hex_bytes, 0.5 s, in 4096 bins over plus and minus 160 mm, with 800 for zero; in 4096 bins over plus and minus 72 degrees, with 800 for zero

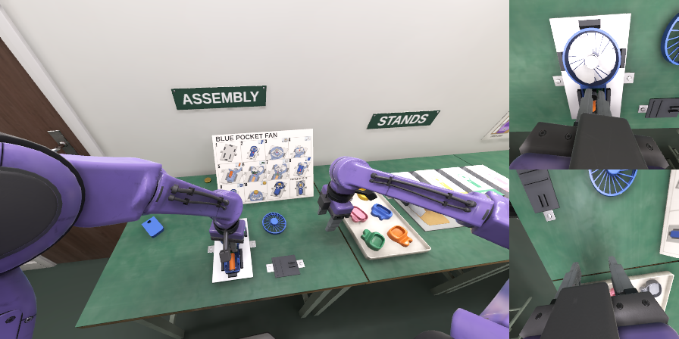R 240 494 327, 0 100 0, -12 0 99, 53. L -77 549 263, 0 100 0, 99 0 -11, 10. Base. Camera 596, 0 64 76, 100 0 0

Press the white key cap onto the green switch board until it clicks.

80080080080080080070280180381D800800800C2E800800800
